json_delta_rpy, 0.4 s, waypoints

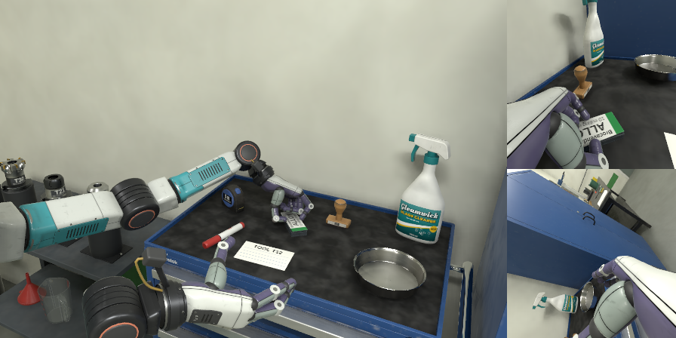R 523 -99 1162, 74 67 9, 65 -66 -38, 93, tips 15 -10 122, 21 103 119, 4 105 123, -13 105 119, -28 101 98. L 760 287 974, -5 -55 -83, -100 9 0, 15, tips 16 -23 105, 17 -72 106, 7 -33 77, -8 -29 70, -18 -31 62. Camera 336 -606 1560, 30 86 -40, 95 -32 2

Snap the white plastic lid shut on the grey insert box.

{"right": {"position": {"x": 0.3, "y": 0.1, "z": -0.3}}, "left": {"position": {"x": 0.0, "y": -0.2, "z": -1.9}, "rotation": {"roll": 0.0, "pitch": 0.2, "yaw": 0.1}, "grip": 0.19, "thumb": {"thumb_x": 0.0, "thumb_y": 2.6, "thumb_z": 1.0}, "index": {"index_x": 0.0, "index_y": -2.1, "index_z": -0.2}, "middle": {"middle_x": 0.0, "middle_y": 0.0, "middle_z": -0.4}, "ring": {"ring_x": -0.3, "ring_y": 0.1, "ring_z": -0.7}, "little": {"little_x": 0.7, "little_y": -0.3, "little_z": 0.7}}}
